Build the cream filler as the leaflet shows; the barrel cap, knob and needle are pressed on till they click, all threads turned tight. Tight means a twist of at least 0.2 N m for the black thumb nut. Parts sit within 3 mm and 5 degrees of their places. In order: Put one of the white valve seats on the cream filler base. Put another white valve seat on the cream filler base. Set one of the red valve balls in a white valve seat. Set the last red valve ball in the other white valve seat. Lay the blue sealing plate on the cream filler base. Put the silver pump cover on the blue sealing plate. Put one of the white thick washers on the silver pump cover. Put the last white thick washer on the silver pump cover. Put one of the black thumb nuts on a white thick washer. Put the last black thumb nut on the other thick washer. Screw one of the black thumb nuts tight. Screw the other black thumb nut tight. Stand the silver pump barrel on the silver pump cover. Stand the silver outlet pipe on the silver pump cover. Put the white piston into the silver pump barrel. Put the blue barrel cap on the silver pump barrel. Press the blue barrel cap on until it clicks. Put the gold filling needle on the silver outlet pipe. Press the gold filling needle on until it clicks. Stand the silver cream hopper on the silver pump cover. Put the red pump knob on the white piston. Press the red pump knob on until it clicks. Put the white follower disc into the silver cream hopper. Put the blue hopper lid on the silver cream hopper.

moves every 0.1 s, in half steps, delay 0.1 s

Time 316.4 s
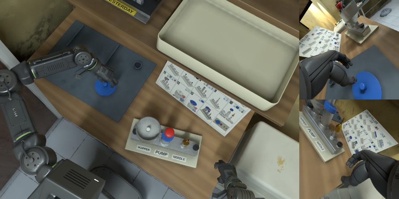C570 R585781277500600500494500600033t513517604i520562605m505562605r492534555l482532550e570740182 L465789378501600499405501533031t512482604i520439605m505438605r492466555l482467550e380740349

L487540509
hold
hold
hold
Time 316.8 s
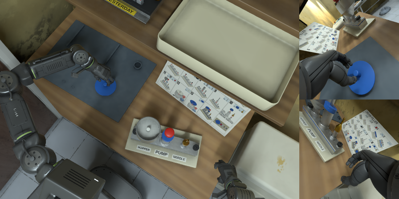C570 R585781277500600500494500600033t513517604i520562605m505562605r492534555l482532550e570740182 L462796380501600499405501533031t512482604i520439605m505438605r492466555l482467550e380742349

hold
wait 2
L503498496
hold
hold
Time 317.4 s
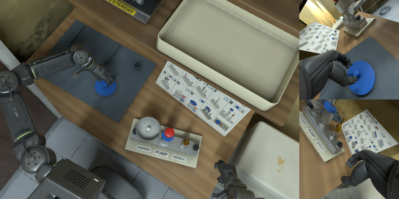C570 R585781277500600500494500600033t513517604i520562605m505562605r492534555l482532550e570740182 L462796380501600500405501532031t512482604i520439605m505438605r492466555l482467550e380742349

hold
hold
L500514500m500501500
L503530501501502502500t501499500i500501500m500502500
L503540501t501496500i500502500
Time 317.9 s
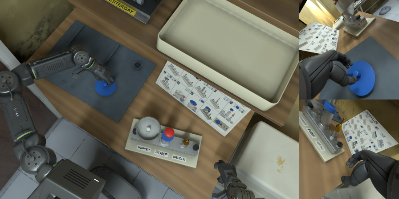C570 R585781277500600500494500600033t513517604i520562605m505562605r492534555l482532550e570740182 L463797380501600500405501533031t512482604i520439605m505439605r492466555l482467550e381742349

L500540500t500498500m500502500
L499528498t500494500i500507500m500507500e507502505
L499516498t500490500i500511500m500512500
Lt500497500i499502500m500502500
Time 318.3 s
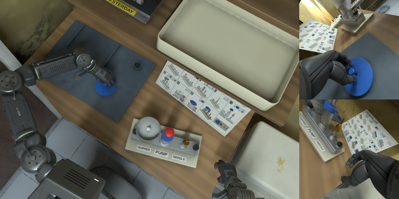C570 R585781277500600500494500600033t513517604i520562605m505562605r492534555l482532550e570740182 L463803380500600500406500533017t513476604i520446605m505446605r492466555l482467550e382743350

L499500498t501490498i499504499m500504498r500500498l500500498
Lt501486495i499505498m500505497l501500498
Li499507498r500500497
Lt501488496i499508497m499507497l501500498
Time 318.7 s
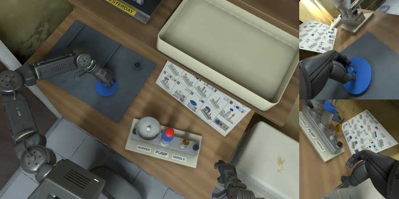C570 R585781277500600500494500600033t513517604i520562605m505562605r492534555l482532550e570740182 L463803380500600500406500533013t513473604i520447605m505447605r492466553l483467547e382743350

Lr500500498
L500484496r500500498l500500498
L504460491i499507498m500506498r500500498l500500498
L518436475
L537420451r500500498l500499498
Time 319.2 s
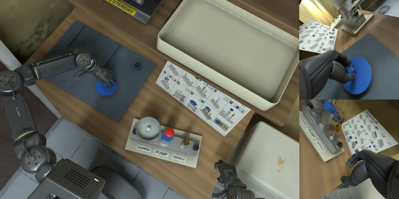C570 R585781277500600500494500600033t513517604i520562605m505562605r492534555l482532550e570740182 L463800380500600500406500533013t513473604i520447605m505448604r492467551l483467545e382742350

L555412428
L565410418
L569408416r499499499l500499499e526462511
L567406417
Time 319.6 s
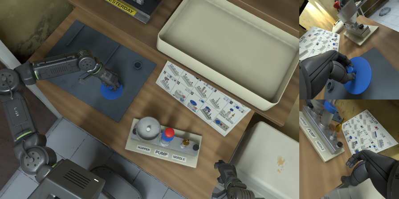C570 R585781277500600500494500600033t513517604i520562605m505562605r492534555l482532550e570740182 L472786369500600500406500533013t513473604i520447605m505448605r492467549l482466544e383739350

L566404420
L565402423
L565402423t500488496r500499499
L567402422e560444511
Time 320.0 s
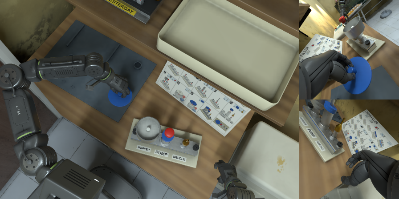C570 R585781277500600500494500600033t513517604i520562605m505562605r492534555l482532550e570740182 L485768354499600500406499533013t513473604i520447605m505448605r491466548l482466543e391730353

L569408416e565442508
L570416409e570438504
L572432401e575442501
L573448394e582444497
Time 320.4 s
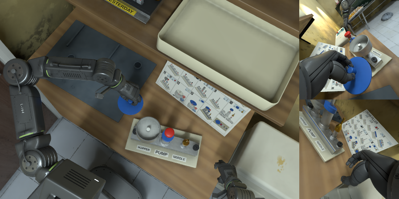C570 R585781277500600500494500600033t513517604i520562605m505562605r492534555l482532550e570740182 L497754340499600500406499533013t512473604i520447605m505448605r491465547l482465543e403719354

L575466388e589448494
L575480386e594450489
L564500403
L542522433
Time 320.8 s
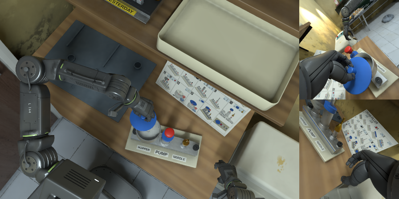C570 R585781277500600500494500600033t513517604i520562605m505562605r492534555l482532550e570739182 L510750322499600500406499533013t512473604i520447605m505448605r491465547l482465543e418711353

L520530465
L504524486
Lt501490497i499506498m500504498r500499499l500499500
Lt501492498i499505499m500503499
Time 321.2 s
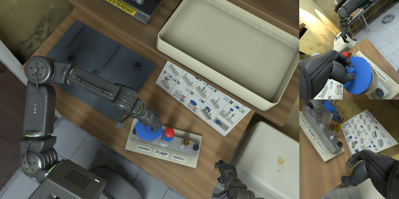C570 R585781277500600500494500600033t513517604i520562605m505562605r492534555l482532550e570739182 L513753317499600500406499533013t512473604i520447605m505448605r491465547l482465543e422711353

hold
hold
hold
hold
L495498503
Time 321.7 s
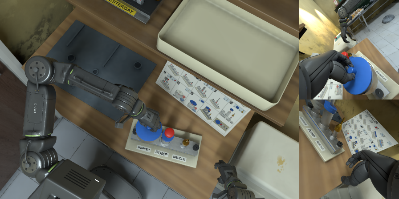C570 R585781277500600500494500600033t513517604i520562605m505562605r492534555l482532550e570739182 L513754317500600500406500533013t512473604i520447605m505447605r492464547l482465543e422711353

Lt502490497i499506498m500505498
hold
Lt502489497i499507498
L497500499
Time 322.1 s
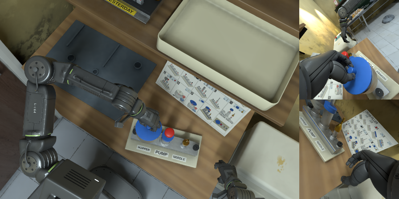C570 R585781277500600500494500600033t513517604i520562605m505562605r492534555l482532550e570739182 L513754318500600500406500533013t512473604i520447605m505448605r492464547l482465543e422711353

hold
hold
Lt501488496m500505498
hold
Li498508497
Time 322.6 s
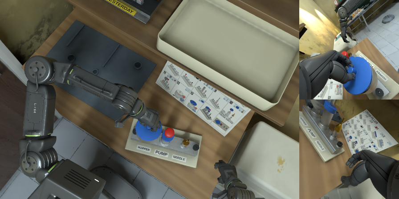C570 R585781277500600500494500600033t513517604i520562605m505562605r492534555l482532550e570739182 L513754318500600500406500533013t512473604i520447605m505448605r492464547l482465543e422711353

Lt502487496m500506498
hold
hold
L496504500
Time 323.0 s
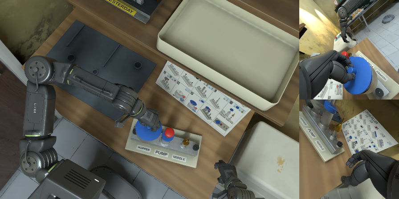C570 R585781277500600500494500600033t513517604i520562605m505562605r492534555l482532550e570739182 L513754318500600500406500533013t512473604i520447605m505448605r492464547l482465543e422711353

L494512501499500498500
L494516501
L496514500
L496512500
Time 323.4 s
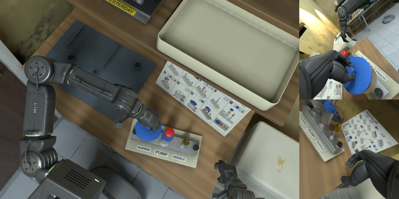C570 R585781277500600500494500600033t513517604i520562605m505562605r492534555l482532550e570739182 L513756318500600499406500533013t512473604i520447605m505448605r492464547l482465543e421712353

L497512499
hold
hold
hold
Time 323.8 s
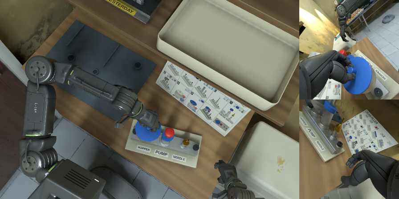C570 R585781277500600500494500600033t513517604i520562605m505562605r492534555l482532550e570739182 L513758318500600499406501533013t512473604i520447605m505448605r492464547l482465543e421713354

hold
Lt501493498i499504499m500503499
Lt501500500i500501500m500501500
L497496499t500501500i500499500m500499500
Lt500501500i500498500m500498500
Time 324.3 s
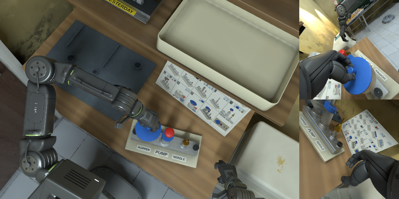C570 R585781277500600500494500600033t513517604i520562605m505562605r492534555l482532550e570739182 L513758318500600499406500533015t513475604i520447605m505447605r492464547l482465543e421713354

L497494499t500501500i500498500m500497500
L496492500t500499500i500501500m500501500
L494474501t500505500i500496500m500495500r500500501l500500501
L488456502t500503500i500498500m500498500l500501502e489482492
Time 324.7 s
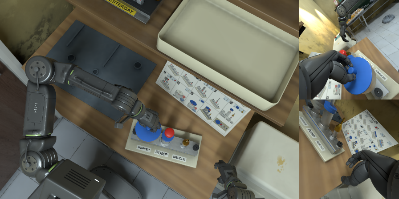C570 R585781277500600500494500600033t513517604i520562605m505562605r492534555l482532550e570739182 L513757318500600500406500533017t513475604i520445605m505446605r492464547l482465543e421713353

L469454510t500508500i500493500m500492500r500503503l500501502
L448466518t500502500i500498500m500498500r500501504l501502504
L434478526t500506500i500494500m500494500r500501503l500501503
L427486529t500502500i500498500m500498500r500500502l500500502
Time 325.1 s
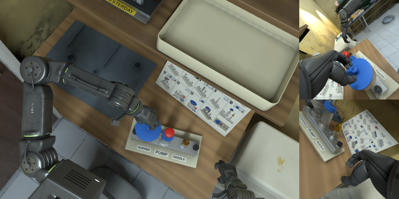C570 R585781277500600500494500600033t513517604i520562605m505562605r492534555l482532550e570740182 L508750320501600500406501533029t512481604i520440605m505440605r492466551l482466546e414712353

L425488530t500507500i500493500m500493500r500500502l500500501
L425490528501500502500t500502500i500499500m500498500l500500501
L424488527t500507500i500494500m500494500r500500502l500500501e425518490
L424488527t500502500i500498500m500499500r500500502l500500501e425518487
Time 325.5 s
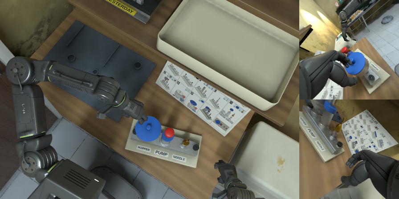C570 R585781277500600500494500600033t513517604i520562605m505562605r492534555l482532550e570740182 L496749325501600500406501533039t512486604i520435605m505434605r492466553l481466548e401715353

L424488527t500507500i500493500m500494500
L425488526t500502500i500498500m500498500r500500502
L433488524t500507500i500494500m500493500r500500501l501500501
L443488521i500495500l501501501
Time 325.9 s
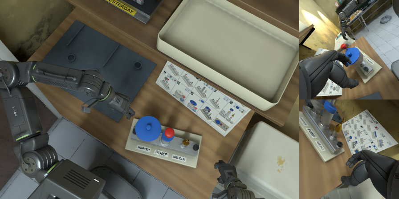C570 R585781277500600500494500600033t513517604i520562605m505562605r492534555l482532550e570739182 L485747329501600500406501533049t512491604i520429606m505430605r492466555l481466549e392718351

L464492512
hold
hold
L497498499
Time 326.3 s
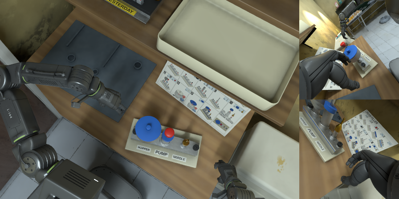C570 R585781277500600500494500600033t513517604i520562605m505562605r492534555l482532550e570739182 L478745331500600500406500533059t512496604i520425606m505425605r492466555l482467550e385721349

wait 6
L498500496
hold
hold
hold
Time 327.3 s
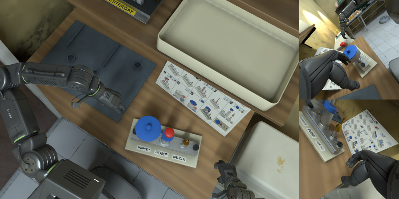C570 R585781277500600500494500600033t513517604i520562605m505562605r492534555l482532550e570739182 L478745331500600500406500533059t512496604i520425606m505425605r492466555l482467550e385721349

hold
hold
hold
hold
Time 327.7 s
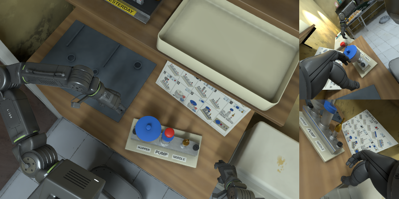C570 R585781277500600500494500600033t513517604i520562605m505562605r492534555l482532550e570739182 L478745331500600500406500533059t512496604i520425606m505425605r492466555l482467550e385721349

hold
hold
